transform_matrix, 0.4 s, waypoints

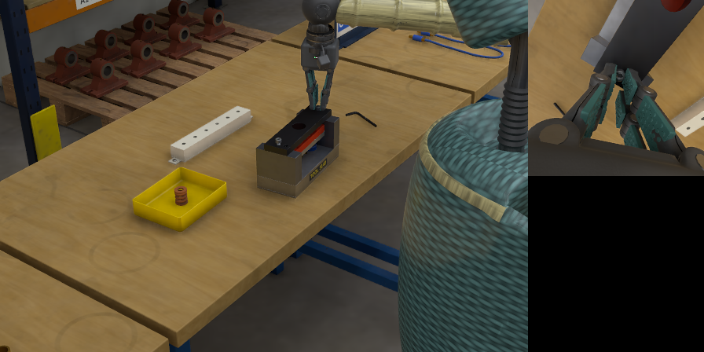R 747 -267 140, 1 1 -100, 81 58 1, 12. Base. Camera -605 1041 1051, 66 -55 -51, -65 -76 -3
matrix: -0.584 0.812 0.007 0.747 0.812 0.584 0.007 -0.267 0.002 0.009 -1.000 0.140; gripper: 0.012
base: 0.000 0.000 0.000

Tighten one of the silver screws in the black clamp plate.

matrix: 0.171 0.985 0.005 0.736 0.985 -0.171 0.004 -0.270 0.004 0.004 -1.000 0.141; gripper: 0.000
